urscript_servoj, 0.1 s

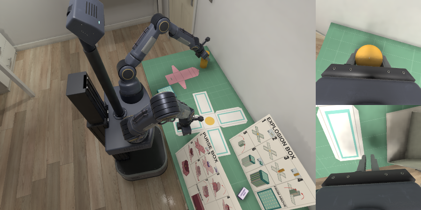R joints -8 28 -3 129 -43 33 44, 343 -189 82, 0 -5 -100, 1 -100 5, 14. L joints 9 47 -12 81 -38 14 30, 657 384 92, 55 17 -82, 29 -96 0, 55. Torso joints 536. Base. Camera 172 -635 1154, 4 53 -85, 98 -17 -6
servoj([-0.1421, 0.4952, -0.0437, 2.2494, -0.7584, 0.5711, 0.7765]) # right
rq_move(224) # right
servoj([0.1592, 0.8268, -0.2061, 1.4129, -0.6558, 0.2399, 0.5293]) # left
rq_move(128) # left
set_torso([0.536])
set_base([0.000, 0.000, 0.0000])

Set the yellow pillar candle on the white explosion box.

servoj([0.1596, 0.8158, -0.1984, 1.4139, -0.6533, 0.2523, 0.5234]) # left
rq_move(151) # left
set_base([0.000, 0.000, 0.0002])
